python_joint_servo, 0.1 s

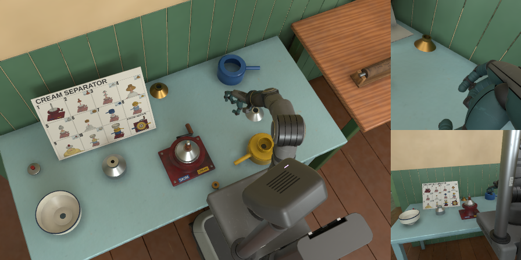R joints 13 17 -13 123 75 41 -81, 461 -47 860, -3 41 -91, 100 7 0, 28, tips 13 11 90, 13 68 91, 5 37 62. Torso joints 481. Base. Camera -134 460 2266, 36 -22 -91, -42 -91 5
arm.servo_j([0.234, 0.302, -0.224, 2.150, 1.312, 0.709, -1.420])
arm.gripper.move(0.028)
arm.move_thumb(0.013, 0.011, 0.090)
arm.move_index(0.013, 0.068, 0.091)
arm.move_middle(0.005, 0.037, 0.062)
torso.move(0.481)
base.move(0.000, 0.000, 0.000)

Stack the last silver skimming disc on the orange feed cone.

arm.servo_j([0.346, 0.436, -0.257, 2.102, 1.460, 0.707, -1.557])
arm.gripper.move(0.029)
arm.move_index(0.012, 0.068, 0.091)
